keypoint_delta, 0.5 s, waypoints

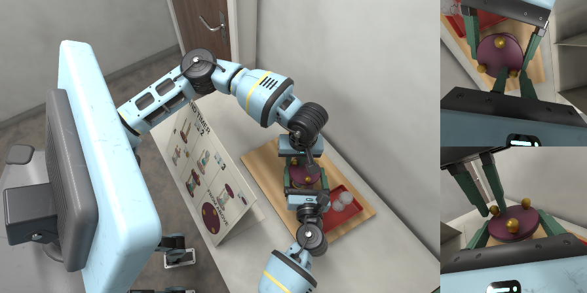R 183 753 329, 8 14 99, 100 1 -8, 95. L 152 721 348, 0 100 0, -100 0 7, 26. Base. Camera 886, -9 86 50, 100 10 0

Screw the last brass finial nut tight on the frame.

R500500500510500499489499501 L500500500524499518474500482
